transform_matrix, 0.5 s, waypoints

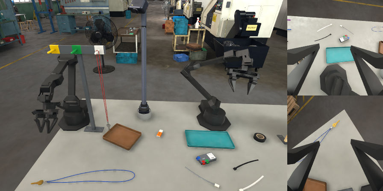R 367 -469 186, 57 1 -82, -44 -84 -32, 66. L 223 493 323, 63 -22 -75, -19 -97 13, 66. Camera 997 12 747, -86 -1 -50, -1 100 -1
right matrix: 0.694 -0.437 0.572 0.367 -0.539 -0.842 0.011 -0.469 0.477 -0.316 -0.820 0.186; gripper: 0.066
left matrix: 0.756 -0.191 0.625 0.223 -0.063 -0.973 -0.222 0.493 0.651 0.129 -0.748 0.323; gripper: 0.066

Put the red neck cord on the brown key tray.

left matrix: 0.744 -0.254 0.619 0.226 -0.091 -0.955 -0.283 0.477 0.663 0.154 -0.733 0.326
